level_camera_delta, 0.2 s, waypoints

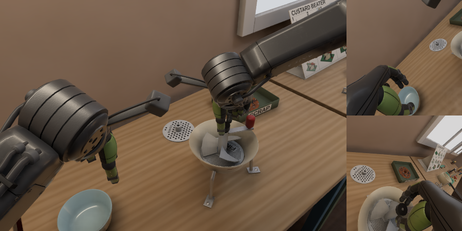R 94 393 446, 0 100 3, 36 -2 93, 31, tips 15 24 124, 24 70 126, 6 70 126, -10 40 61, -22 39 55. L -141 342 290, 1 100 1, 37 0 -93, 40, tips 15 -19 125, 24 -74 125, 6 -74 125, -10 -40 66, -21 -40 59. Base. Camera 590, -5 62 78, 100 7 0

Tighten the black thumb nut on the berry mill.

R501501501500446500499t500501500i500500500m500500500r500500502l500500501 L500500500500500500499t500500500i500500500m500500500r500500500l500500500 B500500500
